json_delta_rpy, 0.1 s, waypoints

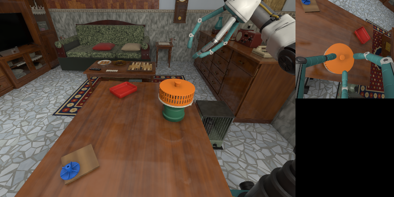R 401 -251 338, 51 -26 -82, -27 -95 13, 50, tips 0 -32 199, 27 16 199, -27 16 199. Base. Camera 563 255 470, 2 -83 -56, -100 -3 0

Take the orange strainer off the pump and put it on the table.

{"arm": {"position": {"x": -0.5, "y": -6.6, "z": -1.3}, "rotation": {"roll": 0.5, "pitch": 0.0, "yaw": -0.1}, "thumb": {"thumb_x": 0.0, "thumb_y": -0.7, "thumb_z": 0.3}, "index": {"index_x": -0.6, "index_y": -0.1, "index_z": 0.5}, "middle": {"middle_x": 0.6, "middle_y": -0.1, "middle_z": 0.5}}, "base": {"forward": 8.2, "left": 18.7, "turn_left": -1.3}}
